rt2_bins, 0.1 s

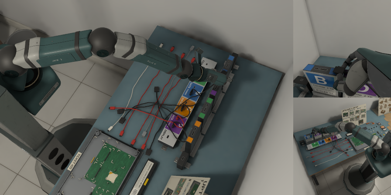R 563 -618 143, 65 -5 -76, -7 -100 1, 8, tips 18 30 106, 18 63 108, 7 44 64. Base. Camera -187 -818 1431, 34 30 -89, 54 -84 -7

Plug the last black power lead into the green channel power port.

0 129 129 129 128 128 128 255 128 128 128 128 128 128 128 129 126 128 128 128
